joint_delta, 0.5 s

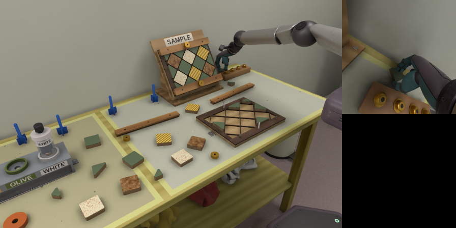R joints 13 93 48 18 -51 38 2, 855 -66 19, 0 0 -100, 100 -2 0, 32, tips 15 23 125, 24 70 125, 7 70 125, -10 41 66, -21 39 60. Torso joints 724. Base. Camera -203 880 610, 74 -41 -53, -51 -86 -4

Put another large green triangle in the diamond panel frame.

R498503502493501501495484t501512497i499494498m500496499r500500497l500500497
